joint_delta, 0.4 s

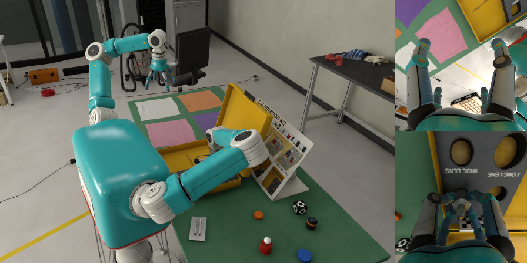R joints 114 38 -103 108 109 -63 49, 399 -65 64, 0 0 -100, 82 57 0, 24, tips 0 -20 123, 21 0 124, 0 18 123, -17 0 123. L joints 156 85 -118 104 -47 103 -48, 350 334 357, 0 0 -100, 0 -100 0, 126, tips 0 73 123, 73 0 123, 0 -73 123, -73 0 123. Torso joints 341. Base. Camera -164 -861 952, 42 71 -56, 86 -52 -1

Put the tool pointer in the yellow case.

R491494494501487508506485t500513494i481498491m503486494r515498493 B500500500
